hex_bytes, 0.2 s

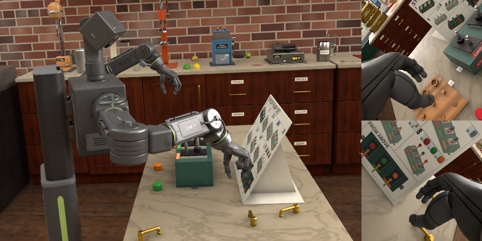R 145 532 1380, -1 100 0, 97 1 24, 30, tips 13 18 104, 20 60 105, 5 60 105, -8 34 56, -18 33 50. L -66 396 2037, 1 100 0, -96 1 27, 33, tips 12 -17 105, 20 -62 105, 5 -62 105, -8 -34 55, -18 -33 50. Base. Camera 1448, -1 25 97, 100 5 0

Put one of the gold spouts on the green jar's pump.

5D183389780B81A9239FC800800800800800800800800800800800800800800800800800800800800800993800800800800800800800800800800800800800800800800800800
